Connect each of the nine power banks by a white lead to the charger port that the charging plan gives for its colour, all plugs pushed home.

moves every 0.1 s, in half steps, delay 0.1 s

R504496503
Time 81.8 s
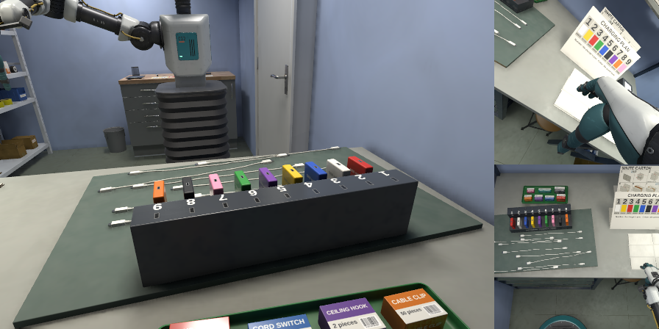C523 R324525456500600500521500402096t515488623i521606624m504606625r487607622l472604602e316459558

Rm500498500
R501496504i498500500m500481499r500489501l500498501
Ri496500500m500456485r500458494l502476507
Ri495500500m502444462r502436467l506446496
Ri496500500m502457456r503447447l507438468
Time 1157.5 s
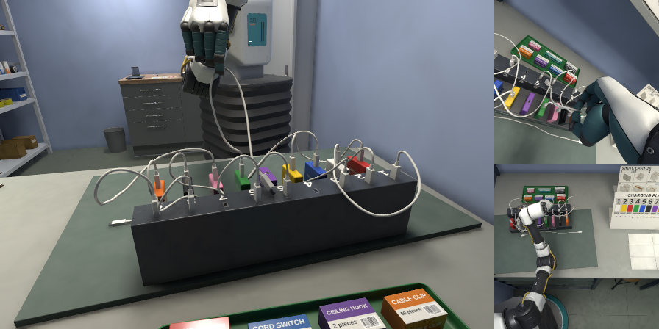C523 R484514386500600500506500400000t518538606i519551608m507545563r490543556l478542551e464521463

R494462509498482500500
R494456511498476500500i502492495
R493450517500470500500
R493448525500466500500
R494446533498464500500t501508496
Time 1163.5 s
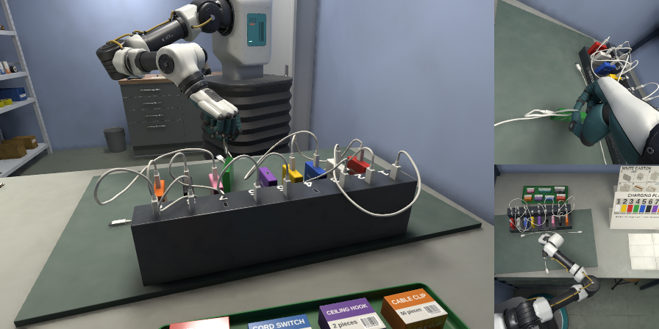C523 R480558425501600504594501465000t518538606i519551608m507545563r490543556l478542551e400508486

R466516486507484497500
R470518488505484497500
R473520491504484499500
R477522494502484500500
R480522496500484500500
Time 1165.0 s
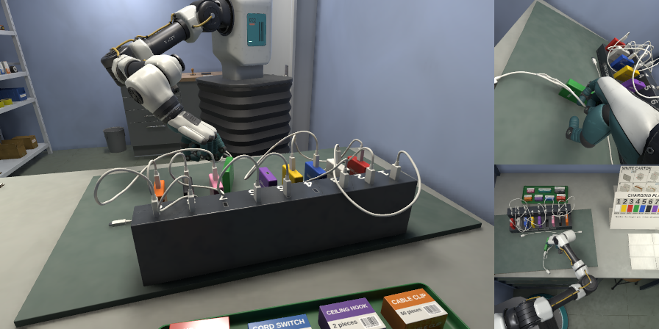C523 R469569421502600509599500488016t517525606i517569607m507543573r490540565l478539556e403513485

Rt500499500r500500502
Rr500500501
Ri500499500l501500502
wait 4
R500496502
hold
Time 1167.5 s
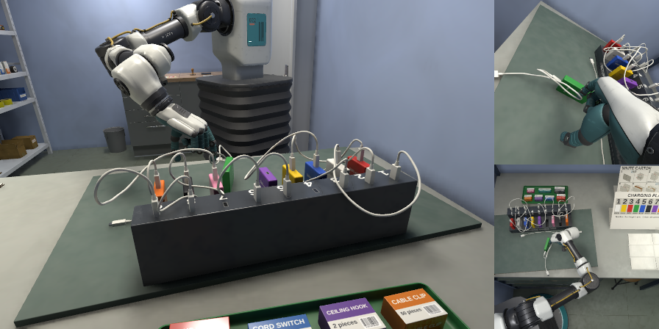C523 R464564418501600509600500491050t516502624i515592625m506544574r490540566l479539560e401507483

hold
hold
R500480498t500504498i500491491
R501460494t501510491i501488484
R510442490t501512485i501491487
R524434490498498502500t501509495i500501503m500500499r500500499l500500499
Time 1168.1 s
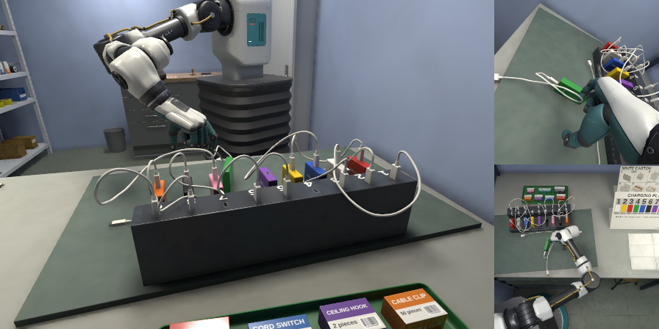C523 R464558417501600509600500491035t516512617i516580612m506544574r490540566l479539560e401504482

R546430494494498501500t499499497i500500498m501500500r499500500l500499500
R560434497492498500500t499499497i499500499r499500500
R561442499492500500500t499502495i500495495m500500499r500500499l500500499
R553448500492502500500t500501496i500500497m500500501r501500500l500501500
R538458501494502501500t500500501i500499499m499500500
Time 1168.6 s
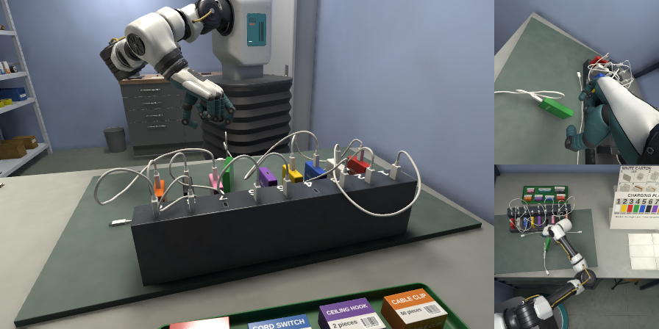C523 R476543415500600503600500492031t515515611i515578611m506544573r490540565l479539559e408510478

R528468501494500501500t500502501i500497498m500500499r500500499l500500499
R516482501t500499501i500500499m500500501r500500501l501500500
Rt500503499i500497499m500500499r500500499l500500499
Rt501499496i500502499m500500501r500500501l500500501
R500498502t500501499i500499500
Rt500503499i500497498m500500497r500501498l500500498
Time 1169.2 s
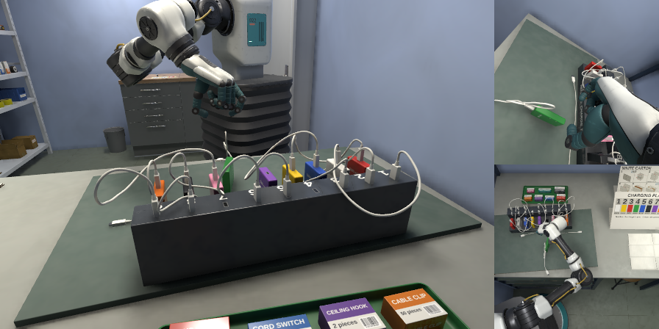C523 R480539415500600500600500492030t515516610i516577609m506544574r490540566l478539559e412513476

Rt500499499i500502500m500500501r499500500l501500500 B499499501
Rm500500501r500500501 B497496504
Rm500500502 B494491510
Rr500500501l500500501 B490486515
B487482520
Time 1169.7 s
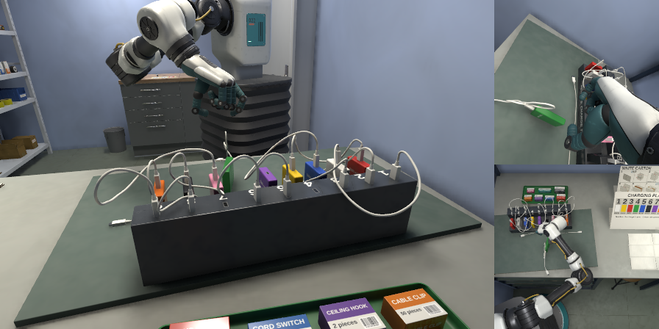C523 R480539415499600500600501494032t515515608i516579609m506544574r490540566l479539559e409512474

B484478524
B482474528
B480472531
B479469534
B478467536
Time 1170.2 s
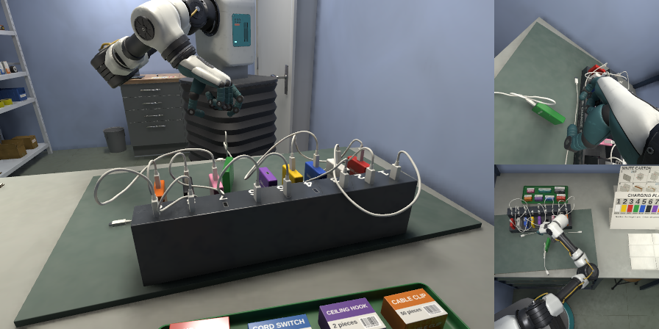C523 R478539413500600500600500504032t516514608i516580609m506544574r490540566l479539560e402512465

B477466537
B475465539
B476465538
B476466537
B477467536
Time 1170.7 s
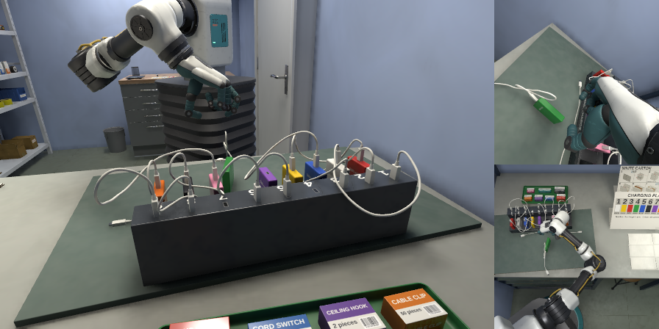C523 R477539412500600500598500518032t516514608i516580609m506544574r490540566l479539560e394512451

B478468535
B480471532
B482475528
B485479523
B488482520
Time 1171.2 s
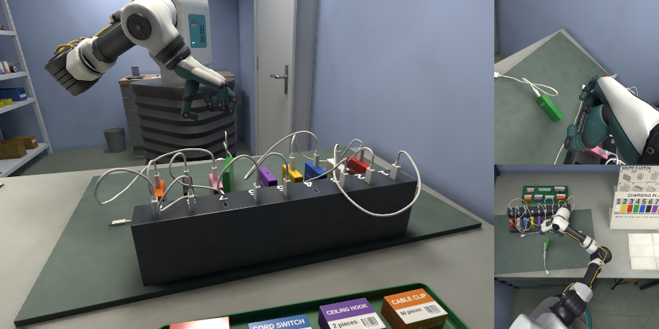C523 R475539410500600500595500530032t516514608i516580609m506544574r490540566l479539560e389513440

B491486515
B494491510
B497496505
hold
hold
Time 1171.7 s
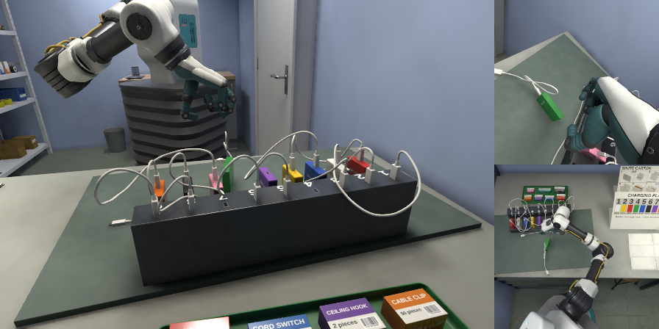C523 R476539409500600500594500534032t516514608i516580609m506544574r490540566l479539560e388513436

R502500502
R498512500e496510497
R498530500e496524497
R500546502e496538497
R502546502e494536497
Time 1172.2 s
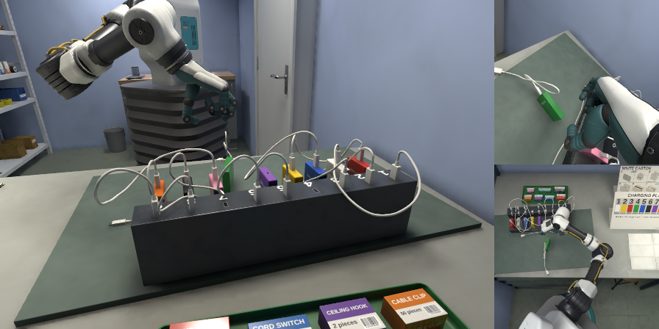C523 R476544409500600500594500534032t516514608i516580609m506544574r490540566l479539560e388517436

R502542502e493532495
R502528502e492522490
hold
hold
hold
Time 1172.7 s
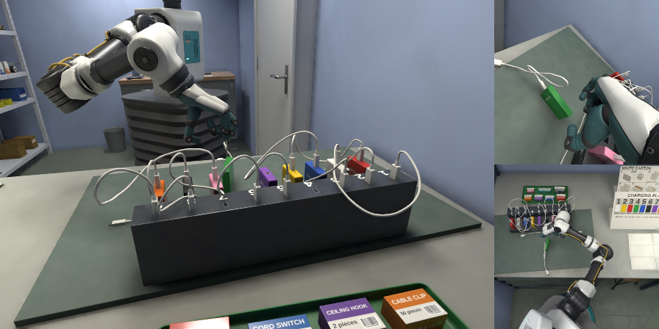C523 R476552409500600500594500534032t516514608i516580609m506544574r490540566l479539560e386522435

hold
hold
R500498502
Rt500499501i499501502
Rt501496507i499506509
Rt503487514i499516515
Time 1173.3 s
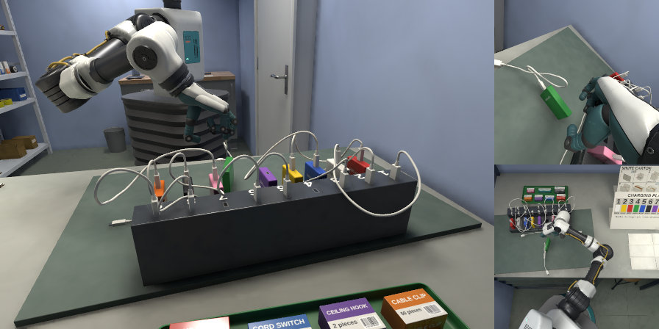C523 R476551409500600500594500534034t516513610i515582612m506544574r490540566l479539560e386522435

Rt500479514i500523511
Rt497480508i501516506
Rt498487502i501506501
Rt499493499i501501500
Ri500502499
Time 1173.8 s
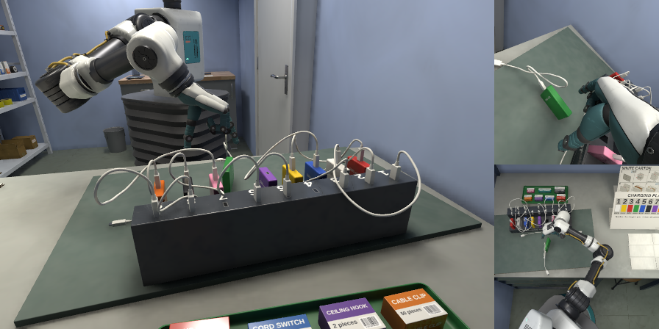C523 R476551409500600500594500534069t515489623i515603624m506544574r490540566l479539560e386522435

Ri500503499
hold
hold
R505500505500506500500t500504501i500496501
R509502508502514500500t500517501i500481502
R513506508502522500500
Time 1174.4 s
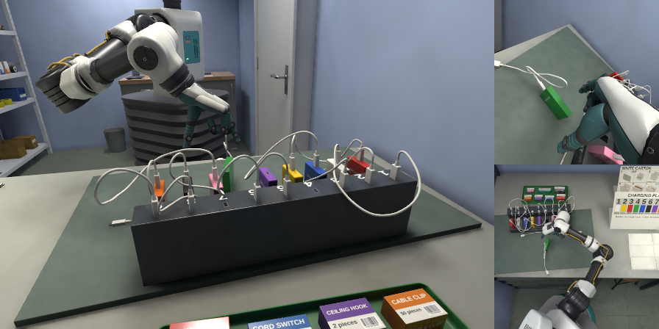C523 R477552409500600500595500530064t515493624i515600625m506544574r490540566l479539560e386522435

R517508509502526500500t500513501i500485501
R520510512502530500500t500511500i500495500
R522514512502532500500t500507500i500495500
R522520514502532500500t500506500i500496500
R520528514502530498500t500503500i500495500m500500499r500500499
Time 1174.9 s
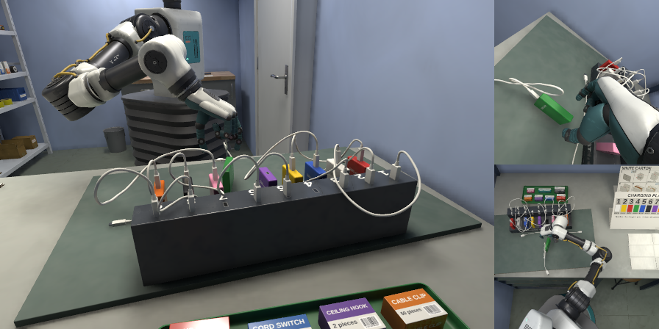C523 R481556412500600503600500505037t515511624i515583625m506544574r490540566l479539560e388530438

R514536513500520500500t500499500i500499500m501500500
R506538509500508500500t500504500i500495500m500500499l500500499
R500532508500502500500t500500499i500501500m500500501l501500500
R499522506t500501500
R499510504t500498500r500500501l500500501
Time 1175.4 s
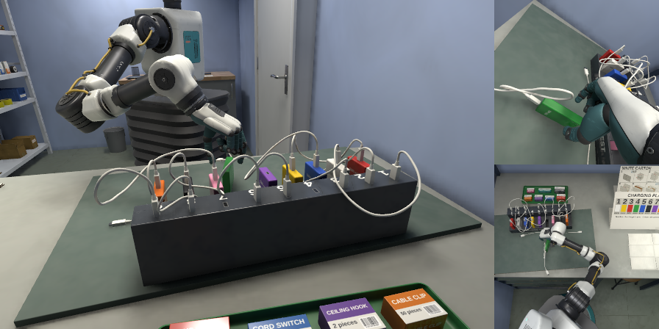C523 R483564414500600504600500495034t515513624i515581626m506544574r490540566l479539559e389538443

Rt500499500
hold
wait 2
R500506508498500500500t500503500i500497500m500500499r500500499l501500499
R501516516496500499500t500508500i500493500m500500497r500500498l501500498
R499526526496500501500t500502500i500498500m500500499r500500499l501500500
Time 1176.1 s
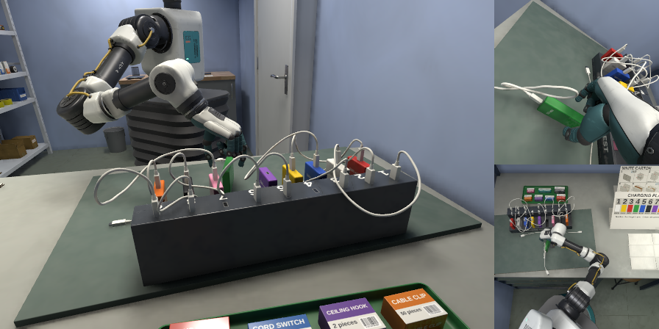C523 R483567415500600502600500495032t515514624i515579626m506544574r490540566l479539559e388539445

R500526533494500501500t500507500i500494500m500500499r500500499l500500499
R501522537494500501500t500501500i500498500m500500501r500500501l500500501
R501510537494500499500t500505499i500493499m500500499r500500499l500500499
R502504535496500501500t500501500i500498500m500500501r500500501l500500501
R500500531496500501500t500505499i500494499m500500499r500500499l500500499
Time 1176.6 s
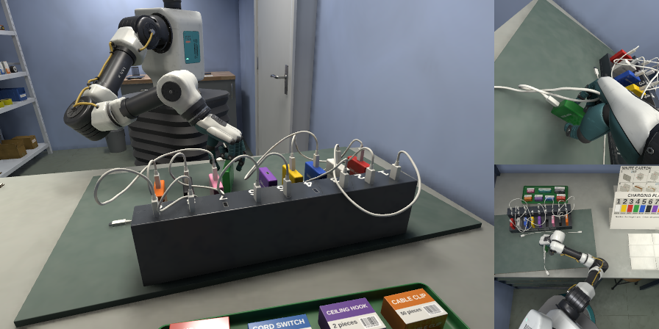C523 R483572423500600498600500495023t515520624i515572625m506544573r490540565l479539559e388546451

R501498525t500499500i500499500m500500501r500500501l500500501
R503498519t500505500i500494499m500500499r500500499l500500499
R502498511t500500501i500499500m500500501r500500501l500500501
Rt500506500i500495500m500500499r500500499l500500499
Rt500498501i500503501m500500502r500500501l501500501
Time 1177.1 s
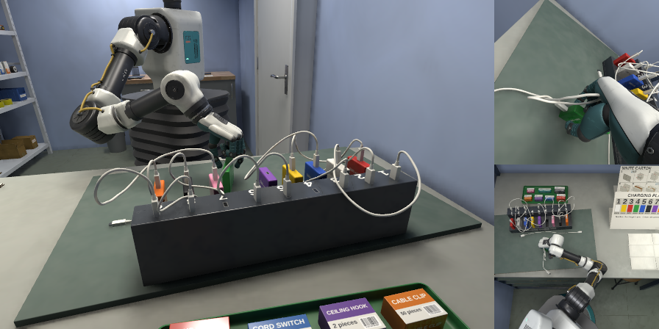C523 R483572426500600497600500495018t515523624i515569625m506543573r490540565l478539559e389549453

Rt499500500i500501500
Rt500499500
hold
hold
Rt500505500i500497500
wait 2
